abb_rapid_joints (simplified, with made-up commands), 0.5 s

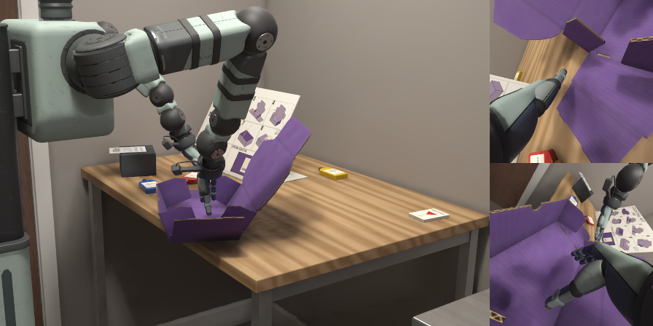R joints 107 10 27 117 -6 24 -74, 390 -10 818, 6 -1 -100, 41 91 1, 81, tips 12 -11 103, 18 89 104, 3 89 105, -11 90 102. L joints 98 43 40 97 20 7 -74, 495 226 790, -14 10 -98, -81 56 17, 24, tips 46 -87 62, 22 -119 83, 4 -129 85, -15 -119 85. Torso joints 758. Base. Camera -357 -1296 1307, 54 81 -25, 83 -55 1
T_ROB_R: MoveAbsJ [106.6,9.9,27.1,116.7,-6.2,24.4,-74.2], v10, fine, tool0;
T_ROB_R: g_MoveTo 80.6;
T_ROB_R: Set_thumb [12.5,-10.8,103.1];
T_ROB_R: Set_index [17.7,89.1,104.2];
T_ROB_R: Set_middle [3.4,89.4,105.4];
T_ROB_R: Set_ring [-10.8,89.7,102.5];
T_ROB_L: MoveAbsJ [98.4,42.7,40.1,96.7,19.6,6.9,-74.0], v10, fine, tool0;
T_ROB_L: g_MoveTo 24.0;
T_ROB_L: Set_thumb [46.5,-87.2,62.2];
T_ROB_L: Set_index [22.4,-119.1,83.4];
T_ROB_L: Set_middle [3.7,-128.5,85.4];
T_ROB_L: Set_ring [-14.8,-119.2,85.2];
Set_torso [757.8];
Set_base [0.0,0.0,0.0];

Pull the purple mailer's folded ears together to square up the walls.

T_ROB_R: MoveAbsJ [99.8,9.0,25.4,112.0,-9.2,26.0,-77.0], v80, fine, tool0;
T_ROB_R: Set_thumb [12.5,-10.9,103.4];
T_ROB_R: Set_index [17.6,89.0,104.3];
T_ROB_R: Set_middle [3.5,89.3,105.3];
T_ROB_L: MoveAbsJ [95.6,42.2,39.3,95.7,17.0,7.8,-75.3], v40, fine, tool0;
T_ROB_L: g_MoveTo 24.1;
T_ROB_L: Set_index [22.6,-120.9,80.6];
T_ROB_L: Set_middle [3.7,-129.0,84.8];
T_ROB_L: Set_ring [-15.0,-119.9,83.5];
